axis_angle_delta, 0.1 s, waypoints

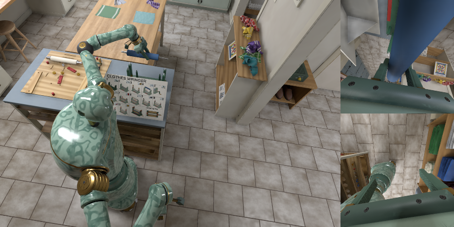R 342 -331 273, 0 0 -100, 0 -100 0, 110. L 337 607 305, 53 -12 -84, 23 97 1, 41. Base. Camera 298 -451 1219, 13 53 -84, 99 -11 9

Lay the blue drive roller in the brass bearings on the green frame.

right position: 0.0 0.0 -0.1; rotation: 0.63 0.78 0.01 0.4
left position: 0.0 0.0 0.0; rotation: 0.73 0.14 -0.67 0.3; gripper: 3.2
base: 1.1 -0.3 0.0
